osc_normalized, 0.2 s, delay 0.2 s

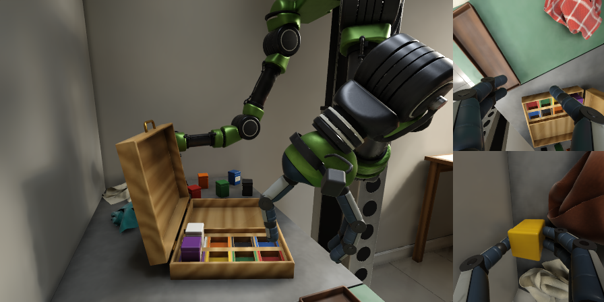R 602 -319 46, 6 -37 -93, -13 92 -37, 43, tips 0 -30 145, 12 30 147, -12 30 147. L 396 489 203, 8 -5 -100, 86 -49 9, 69, tips 0 43 145, 12 -42 146, -12 -43 146. Base. Camera 579 753 399, -25 -94 -22, -97 26 0

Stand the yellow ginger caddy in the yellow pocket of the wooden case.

[-0.065, 0.096, 0.214, -0.012, 0.008, 0.030, 0.56, 0.000, 0.000, 0.000, 0.000, 0.000, 0.000, 0.000, 0.000, 0.000, 0.000, 0.000, 0.000, 0.000, 0.000, 0.000, -0.10, 0.000, 0.000, 0.000, 0.000, 0.000, 0.000, 0.000, 0.000, 0.000, 0.000, 0.000, 0.000]
